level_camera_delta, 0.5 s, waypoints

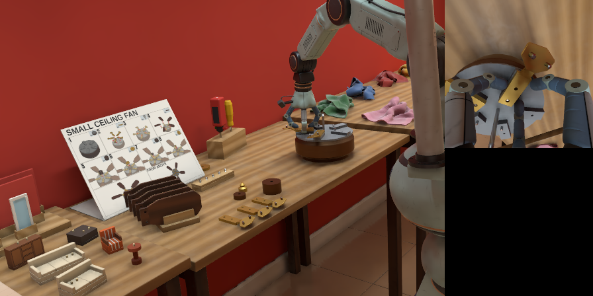R 236 518 1855, -5 100 8, 10 -7 99, 41, tips 0 -29 132, 24 15 132, -24 15 132. Base. Camera 617, -3 29 96, 99 11 0

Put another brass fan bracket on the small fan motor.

R499497501492502495501t500500500i501500500m500500500 B500500500
